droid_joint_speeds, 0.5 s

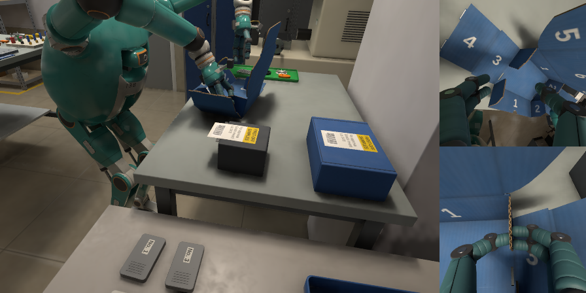R joints 134 59 -108 115 -115 62 6, 582 -110 890, 58 -1 -82, -1 -100 0, 0, tips 0 -10 129, 12 6 130, -12 5 130. L joints 135 79 -96 106 -64 61 -3, 537 147 981, 19 -37 -91, 55 -73 41, 75, tips 0 47 146, 12 -46 146, -12 -46 146. Torso joints 381. Base. Camera 822 -882 1246, -28 79 -54, 93 35 3

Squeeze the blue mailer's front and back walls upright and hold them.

[0.01, 0.00, 0.00, 0.00, 0.01, 0.01, 0.00, 1.00, 0.000, 0.000, 0.000, 0.000, 0.000, 0.000, 0.000, 0.000, 0.000, -0.30, 0.15, -0.02, -0.35, 0.85, -0.05, 0.02, 0.40, 0.000, 0.000, 0.000, 0.000, 0.000, 0.000, 0.000, 0.000, 0.000, -0.002, 0.000, 0.000, 0.000]
